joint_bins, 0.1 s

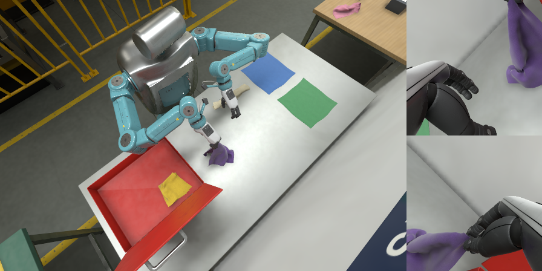R joints 102 23 -65 101 56 -99 61, 575 -68 244, 6 0 -100, 99 10 6, 0, tips 15 45 124, 22 54 127, 3 46 125. L joints 110 38 -78 126 67 -97 83, 482 111 203, 0 -1 -100, -100 3 0, 60, tips 15 -9 124, 21 -84 125, 4 -84 126. Torso joints 207. Base. Camera 800 -259 1039, -33 21 -92, 62 78 -4

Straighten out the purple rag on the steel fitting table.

133 128 130 133 125 124 132 1 128 128 128 128 128 128 128 128 128 128 128 128 128 128 128 128 159 128 128 128 128 128 128 128 128 128 128 128 128 128
